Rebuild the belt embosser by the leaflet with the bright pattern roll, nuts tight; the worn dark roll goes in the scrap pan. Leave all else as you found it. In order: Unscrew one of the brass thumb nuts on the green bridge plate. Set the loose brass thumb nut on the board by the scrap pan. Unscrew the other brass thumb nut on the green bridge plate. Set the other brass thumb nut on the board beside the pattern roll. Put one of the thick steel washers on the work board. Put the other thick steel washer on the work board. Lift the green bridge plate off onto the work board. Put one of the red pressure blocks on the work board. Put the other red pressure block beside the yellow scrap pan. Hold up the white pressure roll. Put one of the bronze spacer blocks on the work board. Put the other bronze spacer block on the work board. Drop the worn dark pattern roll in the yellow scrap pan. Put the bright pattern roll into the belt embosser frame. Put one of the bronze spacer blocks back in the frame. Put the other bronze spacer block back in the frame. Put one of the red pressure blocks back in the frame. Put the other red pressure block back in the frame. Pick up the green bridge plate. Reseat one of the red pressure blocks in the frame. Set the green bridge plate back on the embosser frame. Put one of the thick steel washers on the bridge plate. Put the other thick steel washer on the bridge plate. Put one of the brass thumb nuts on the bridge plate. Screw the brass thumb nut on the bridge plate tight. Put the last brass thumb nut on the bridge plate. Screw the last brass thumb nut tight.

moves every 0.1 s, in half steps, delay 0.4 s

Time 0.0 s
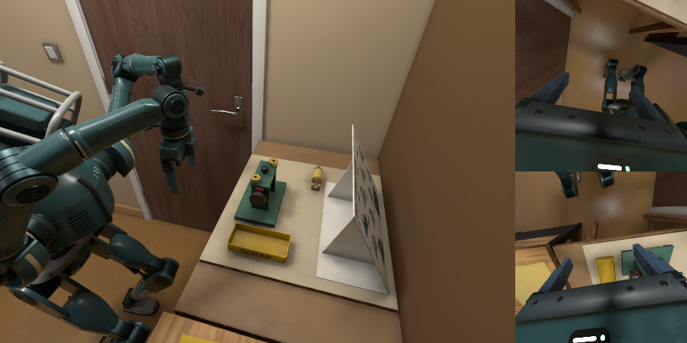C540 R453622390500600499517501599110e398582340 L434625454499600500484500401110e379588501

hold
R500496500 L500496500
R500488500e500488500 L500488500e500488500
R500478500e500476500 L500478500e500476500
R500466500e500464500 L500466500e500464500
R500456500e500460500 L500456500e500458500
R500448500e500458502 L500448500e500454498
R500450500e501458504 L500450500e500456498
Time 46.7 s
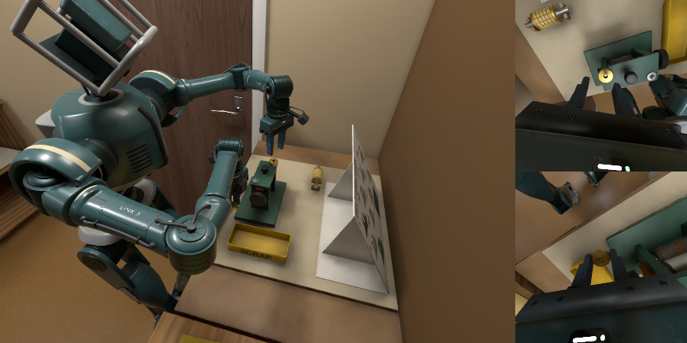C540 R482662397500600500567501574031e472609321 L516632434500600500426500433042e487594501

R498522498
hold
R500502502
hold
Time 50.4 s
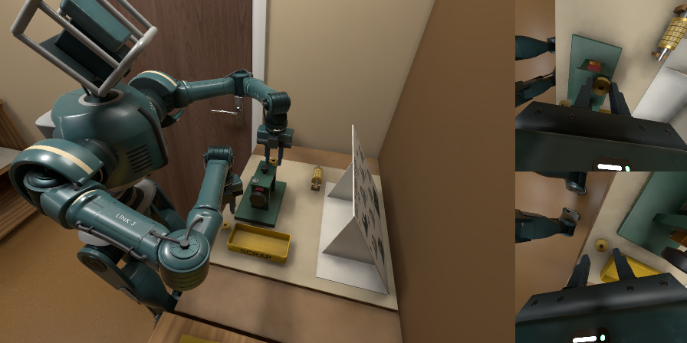C540 R478662393500600499590500543042e471609318 L515643433500600500600500499030e486599502

L500498500500378500500
L500498500500378500500
L500498500500380500500
L500498500500380500500
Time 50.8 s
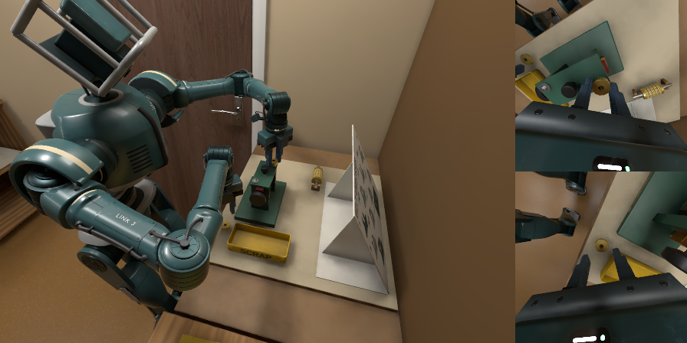C540 R478662393500600499590501543042e471609318 L515643433500600500565500576030e486599502

L500498500500378500500e500492502
L500498500500380500500
L500498500500378500500
L500498500500378500500
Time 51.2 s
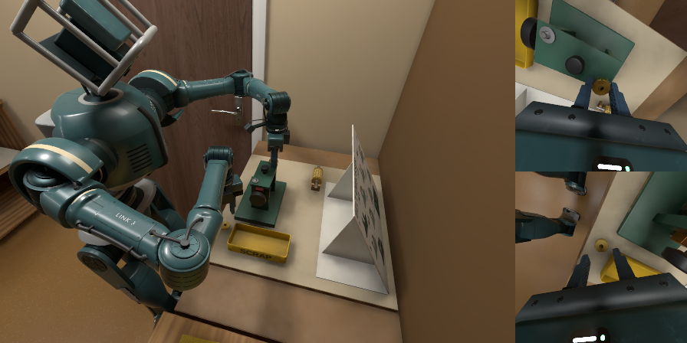C540 R478662393500600499590501543042e471609318 L515643433500600500482500598030e486599502

L500498500500378500500
L500498500500388500500
L500498500500428500500
L500498500500472500500
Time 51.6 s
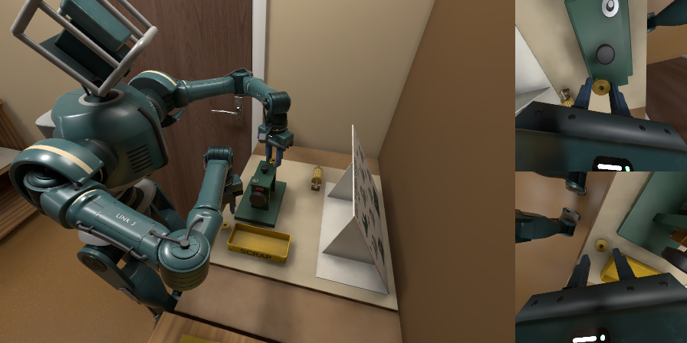C540 R478662393500600499590501543042e471609318 L515643433500600500412500548030e486598502

hold
hold
hold
hold
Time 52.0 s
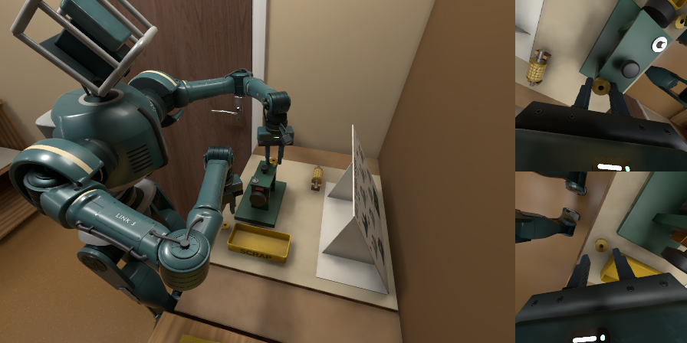C540 R478662393500600499590501543042e471609318 L515643433500600500401500486030e486598502

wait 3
L500496500500550500511
L500496500500600500500
L500500500500620500500
L500502500502622500500
L500502500502624500500e502494496
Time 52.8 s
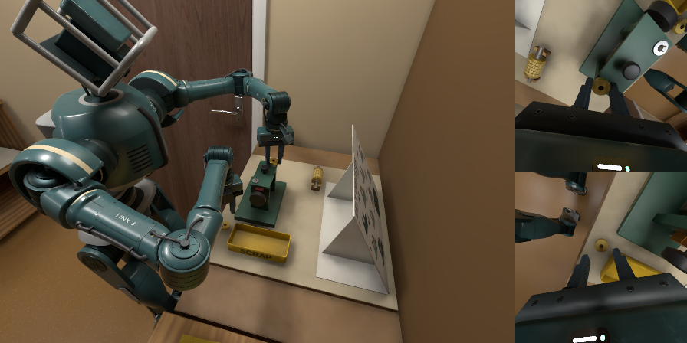C540 R478662393500600499590501543042e471609318 L515642433500600500400500498035e486598502

L500500500500624500500
L500500500500622500500
L500500500500622500500
L500500500500624500500
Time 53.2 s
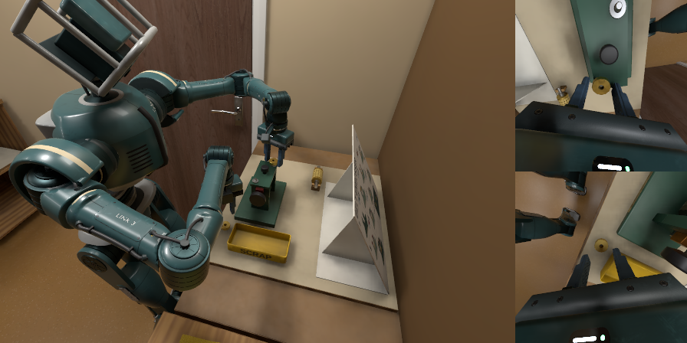C540 R478662393500600499590501543042e471609318 L515642433500600501435499576041e486598501

L500500500500624502500
L500500500500622500500
L500500500500622500500
L500500500500622500500e500494500
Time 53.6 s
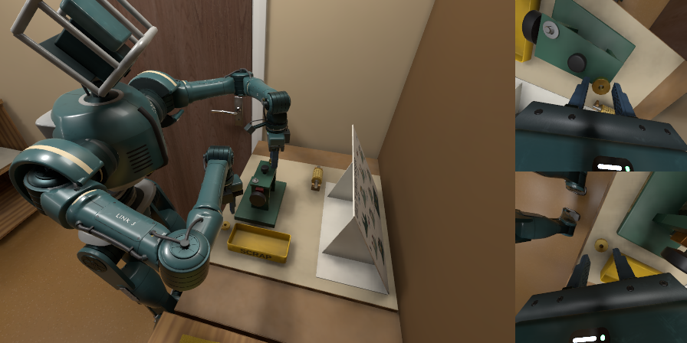C540 R478662393500600500590501543042e471609318 L515642433500600500519500598041e486599501

L500500500500622500500
L500500500500622500500
L500500500500622500500
L500500500500622502500
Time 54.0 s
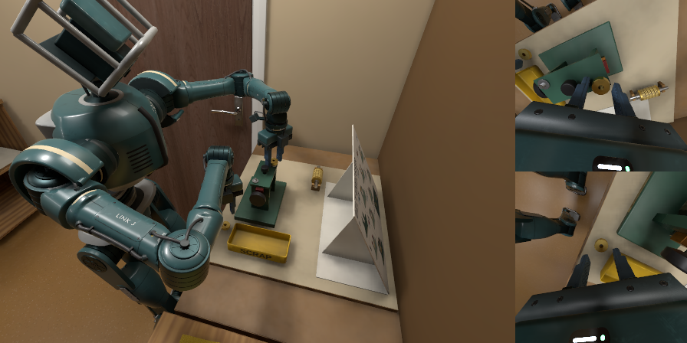C540 R478662393500600499590500543042e471609318 L515642433500600500588500547041e486599501

L500500500500624502500
L500500500500624500500
L500500500500622500500
L500500500500622500500
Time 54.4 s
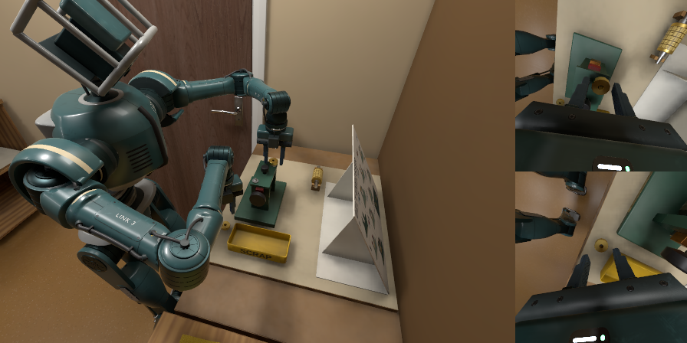C540 R478662393500600499590501543042e471609318 L515642433500600500592500461041e486599502

L500500500500622500500e500496500
L500500500500622500500
L500500500500606500484
L500500500500522500500
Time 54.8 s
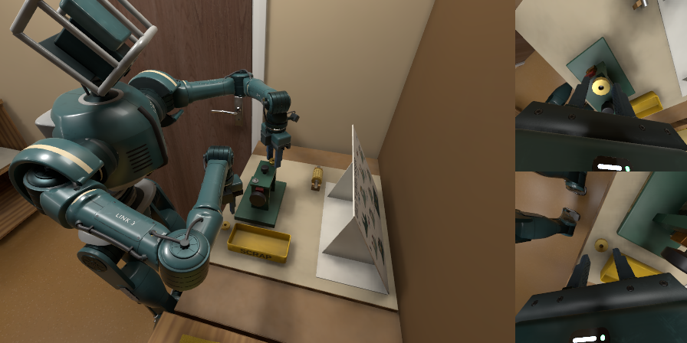C540 R478662393500600499590501543042e471609318 L515642433500600500527500404041e486599501

L500500500500434500500
L500500500500386500500
L500500500500378500500
L500500500500378500493e500492502
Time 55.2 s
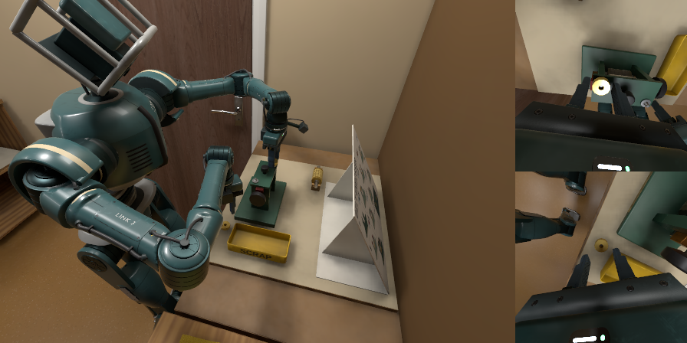C540 R478662393500600499590501543042e471609318 L515642433500600500467500406031e486599502

L500500500500378500504
L500500500500376500500
L500500500500376500500
L500500500500376500500
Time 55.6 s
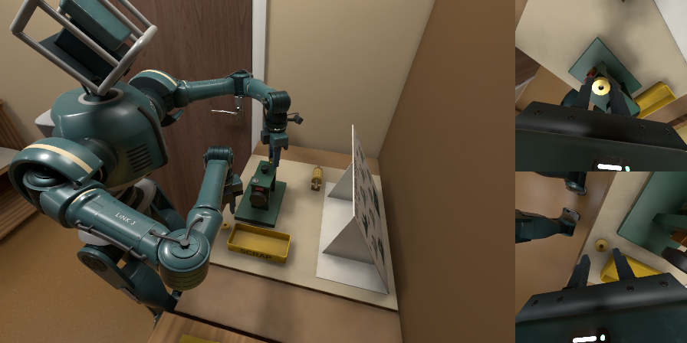C540 R478662393500600499590501543042e471609318 L515642433500600500549500413030e486599502

L500500500500378500500
L500500500500378500500
L502500500500378500500
L502500500500378500500
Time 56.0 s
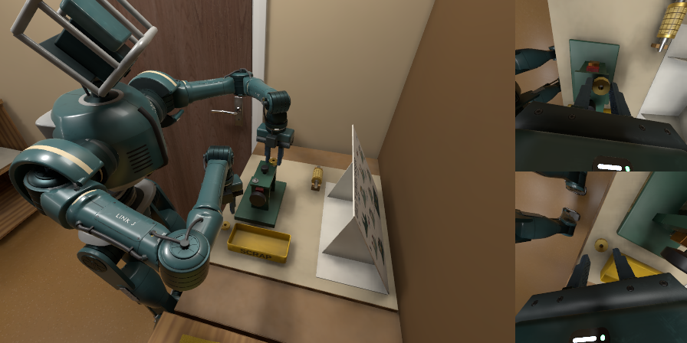C540 R478662393500600499590500543042e471609318 L515642433500600500599500484030e486599502

L502500500500378500500e500496500
L502500500500378500500
L502500500500378500500
L502500500500376500500
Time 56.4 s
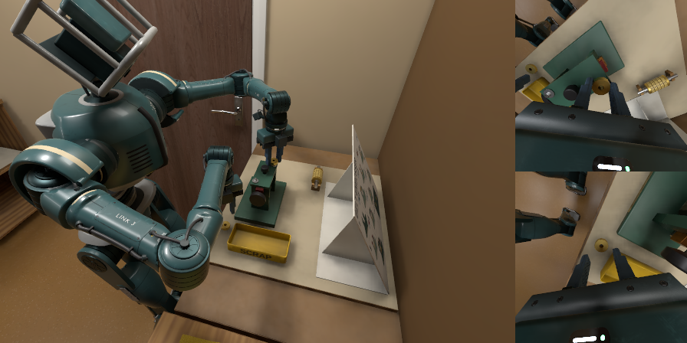C540 R477662393500600499590500543042e471609318 L515642433500600500575500567030e486599502

L502500500500378500500
L502500500500378500500e502492498
L502500500500378500500
L502500500500378500500
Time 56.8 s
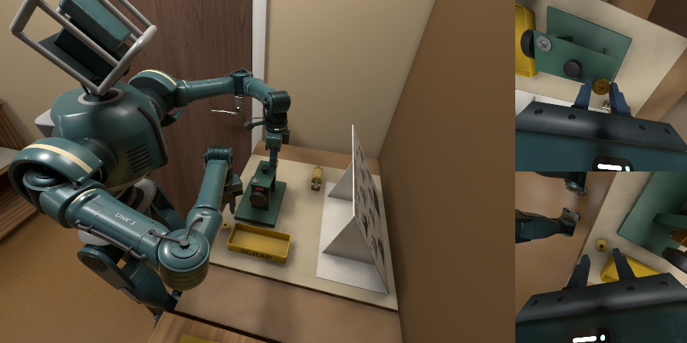C540 R477662393500600500590500543042e471609318 L515642433500600500495500600030e486599502

L502500500500376500500
L502500500500378500500
L502500500500384500500
L502500500500426500500
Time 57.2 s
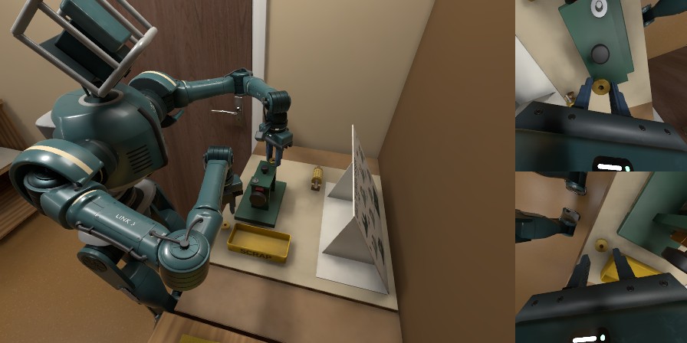C540 R478662393500600500590500543042e471609318 L515642433499600500419500559030e486598502

hold
L500500500500496500500
hold
hold
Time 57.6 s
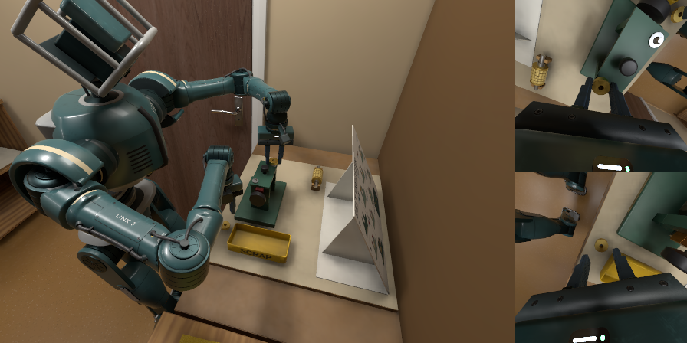C540 R478662393500600499590500543042e471609318 L515642433500600500401500487030e486598502

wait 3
L500502500
hold
hold
L500502500500550500511
L500502500500600500500
L500500500500622500500
L500500500500622500500
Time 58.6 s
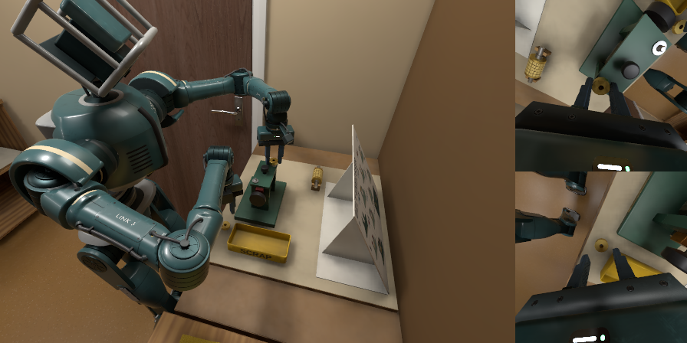C540 R478662393500600499590500543042e471609318 L515642433500600500401500485030e486598502

L502500500500622500500e500494500
L502500500500622500500
L500498500500624500500
L498500500500622500500
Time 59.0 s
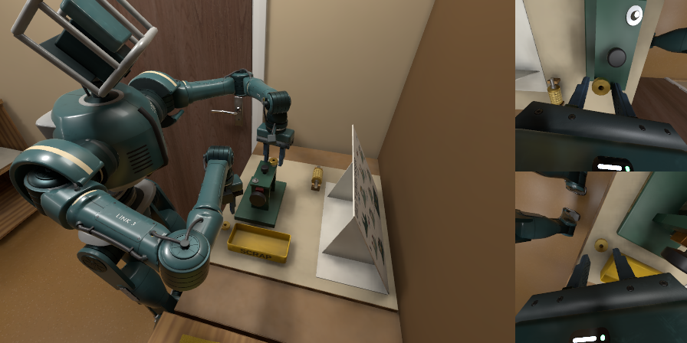C540 R478662393500600499590501543042e471609318 L515642433499600500420500560041e486599501

L500500500500620500500
L500500500500622500500
L500500500500622500500
L500500500500622500500
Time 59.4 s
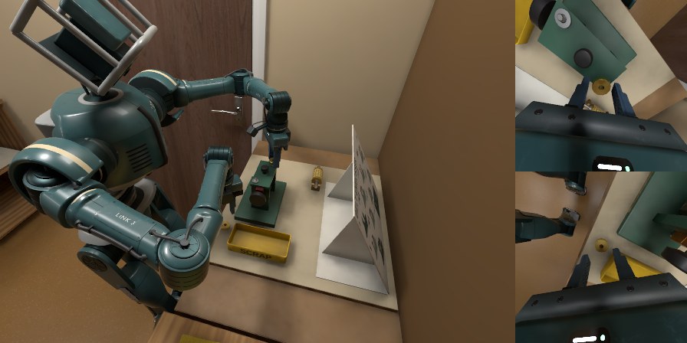C540 R478662393500600499590501543042e471609318 L515642433499600500497500600041e486598501

L500500500500622500500
L500500500500622500500e500492502
L500500500500624500500
L500500500500622502500
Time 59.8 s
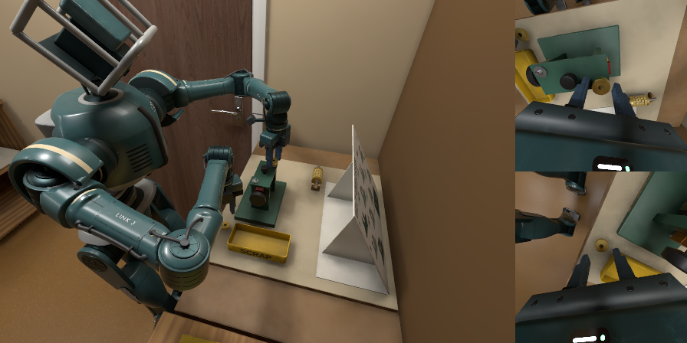C540 R478662393500600499590501543042e471609318 L515642433500600501575500566041e486599501

L500500500500622502500
L500500500500622500500
L500500500500624500500
L500500500500622500500
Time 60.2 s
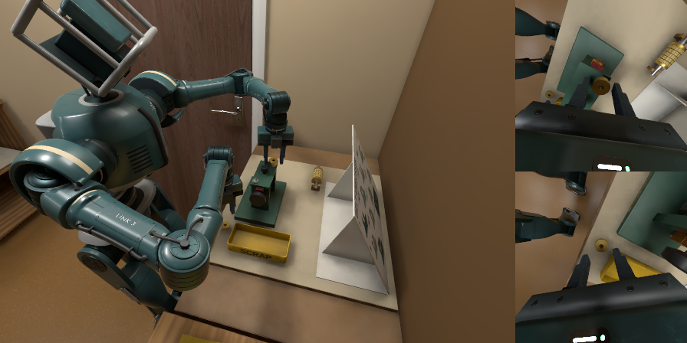C540 R478662393500600500590500543042e471609318 L515642433500600500598500482041e486598501

L500500500500620502500
L500500500500622500500
L500500500500622500500
L500500500500606500484e500496500
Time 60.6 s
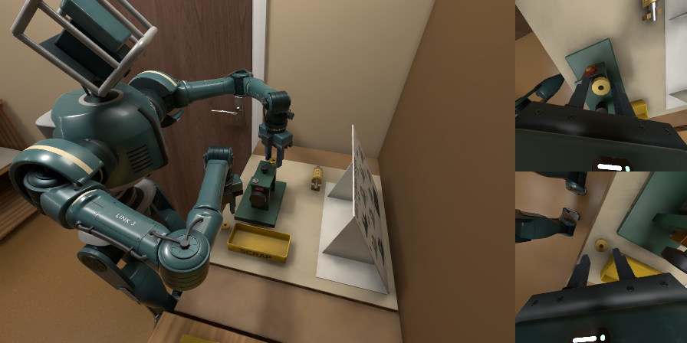C540 R478662393500600499590500543042e471609318 L515642433500600500547500412041e486599501

L500500500500522500500
L500500500500434500500
L500500500500388500500
L500500500500378500500
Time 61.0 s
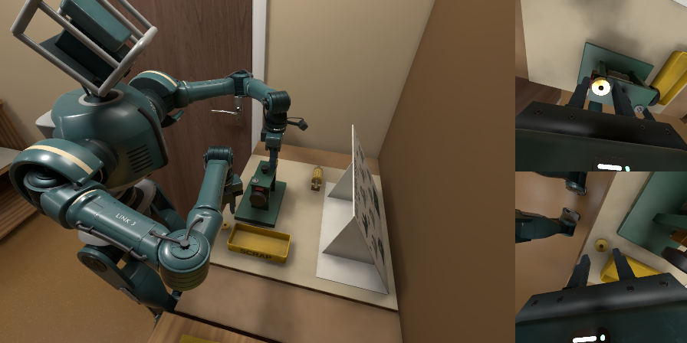C540 R478662393500600499590501543042e471609318 L515642433500600500466500406041e486599502

L500500500500378500493
L500500500500376500504e500492502
L500500500500378500500
L500500500500378500500
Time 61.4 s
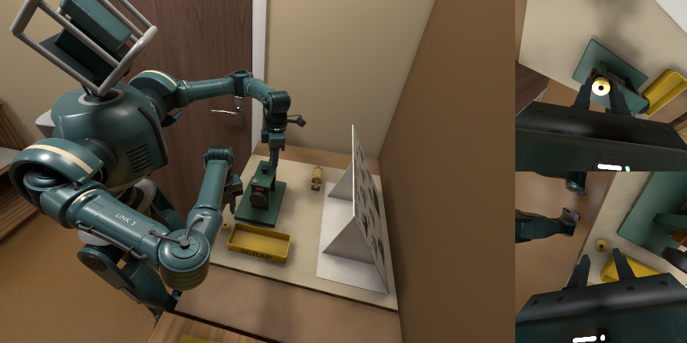C540 R478662393500600499590501543042e471609318 L515642433500600500529500404031e486599501

L500500500500376500500
L500500500500376500500
L500500500500376500500
L500500500500378498500
